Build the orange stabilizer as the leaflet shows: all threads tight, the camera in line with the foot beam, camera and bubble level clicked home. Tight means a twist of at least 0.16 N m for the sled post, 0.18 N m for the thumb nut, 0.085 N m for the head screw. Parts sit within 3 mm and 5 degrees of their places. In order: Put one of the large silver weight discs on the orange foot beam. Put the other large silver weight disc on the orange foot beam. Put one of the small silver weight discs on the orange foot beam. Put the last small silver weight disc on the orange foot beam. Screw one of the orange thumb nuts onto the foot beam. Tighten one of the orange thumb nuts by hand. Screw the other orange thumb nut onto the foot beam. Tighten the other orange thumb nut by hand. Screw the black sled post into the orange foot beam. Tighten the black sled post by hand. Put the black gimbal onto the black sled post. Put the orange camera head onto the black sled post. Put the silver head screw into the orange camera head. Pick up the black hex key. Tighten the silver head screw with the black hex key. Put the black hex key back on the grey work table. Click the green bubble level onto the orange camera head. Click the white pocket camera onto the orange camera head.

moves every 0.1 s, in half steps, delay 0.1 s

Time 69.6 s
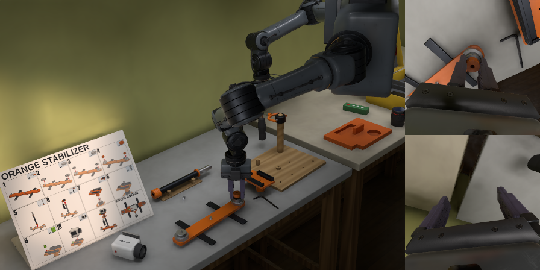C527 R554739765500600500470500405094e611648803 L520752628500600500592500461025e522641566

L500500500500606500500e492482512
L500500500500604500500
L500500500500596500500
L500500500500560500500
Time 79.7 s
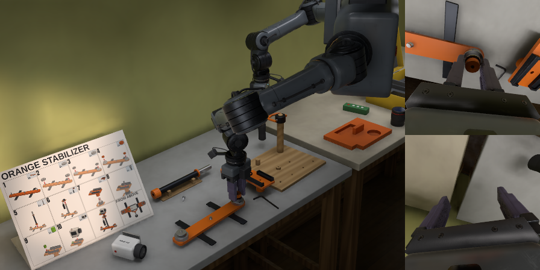C527 R554739765500600500470500405094e611648804 L520752628500600500552500585033e525646564

L500500500500394500500
L500500500500394500500
L502500500500394500500
L500500500500394500500e504508497
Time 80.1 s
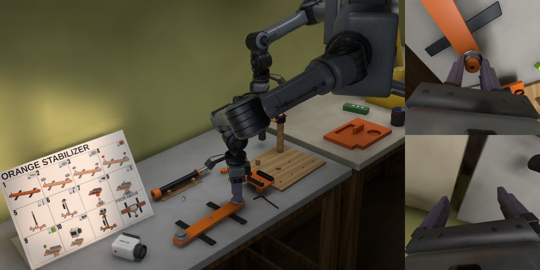C527 R554739765500600500470500405094e611648804 L520752628500600500473500596033e526649562

L500500500500394500500
L500500500500394500500
L502502500500394500500
L500500500500394500500e504508497
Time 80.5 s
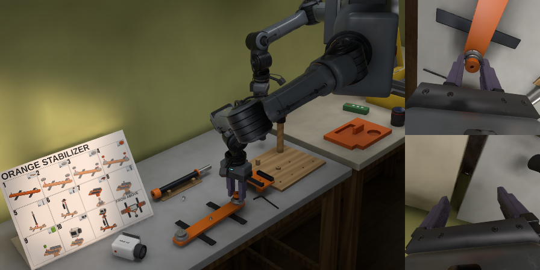C527 R554739765500600500470500405094e611648804 L520752628500600500411500545033e527652562

L498500500500394500500
L498500500500394500500
L502500500500394500500e504508497
L502500500500394500500
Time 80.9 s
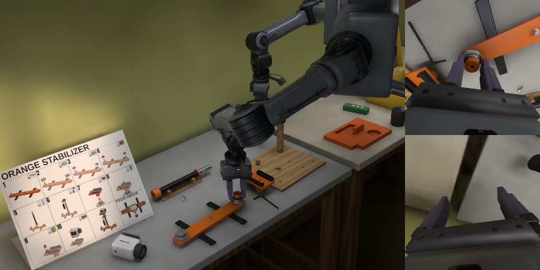C527 R554739765500600500470500405094e611648804 L520752628500600500406500466033e528654561

L500500500500394500500
L500500500500394500500
L500500500500394500500e504506497
L500500500500402500500
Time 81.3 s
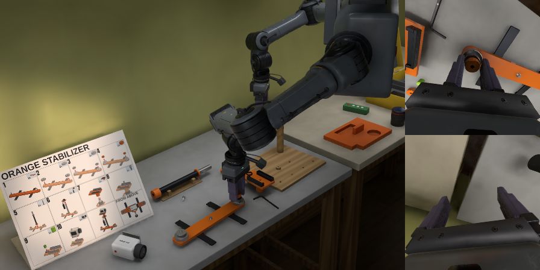C527 R554739765500600500470500405094e611648804 L520752628500600500470500405033e529656561

L498500500500440500500
L500500500500480500500
hold
hold
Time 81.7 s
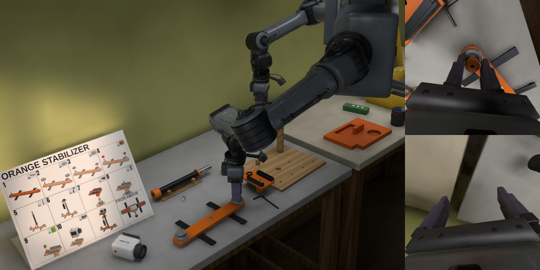C527 R554739765500600500470500405094e611648804 L520752628500600500488500401033e529657560

L500500500500500500467
hold
hold
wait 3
L500500500500508500500
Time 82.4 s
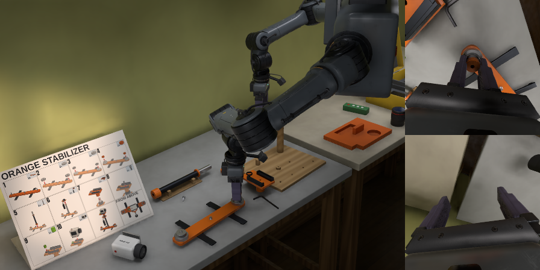C527 R554739765500600500470500405094e611648804 L520752628500600500488500401025e529657560

L500500500500546500500
L500500500500586500500
L500500500500602500500e494486501
L500500500500606500500
